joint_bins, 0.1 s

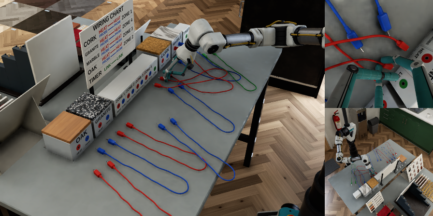R joints 61 42 -62 98 47 -80 48, 737 -236 10, 45 1 -89, 89 2 45, 26, tips 0 37 173, 9 6 201, -9 5 200. Torso joints 330. Base. Camera 284 1056 936, 27 -73 -62, -94 -35 0

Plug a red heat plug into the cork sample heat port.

128 128 128 128 128 128 128 13 128 128 128 125 126 127 131 126 127 128 128 128 128
